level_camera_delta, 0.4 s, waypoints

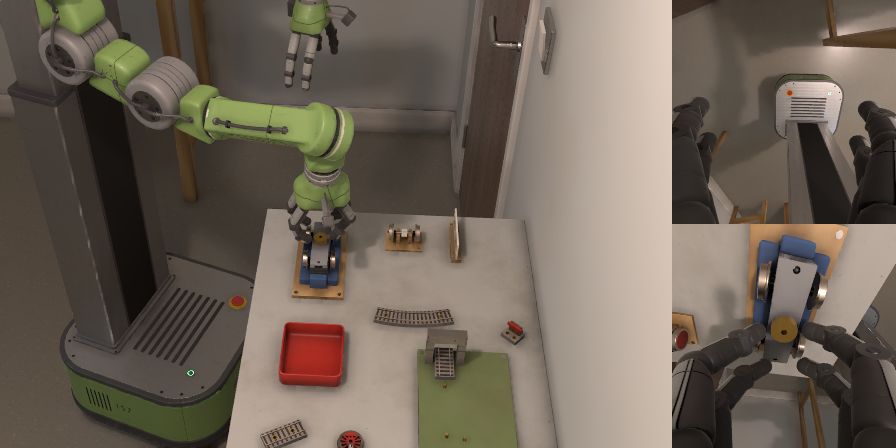R -23 1068 1164, -4 98 20, -99 -1 -17, 31, tips 19 -23 147, 18 24 147, -18 20 146, -18 -20 146. L -43 988 1567, 0 100 0, -38 0 -93, 126, tips 18 74 147, 18 -74 147, -18 -74 147, -18 74 147. Base. Camera 1148, 0 67 74, 100 -1 0

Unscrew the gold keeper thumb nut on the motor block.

R514500496500604500499t500499500i500500500m500503501r500498500 L500500500500500500500 B500500500
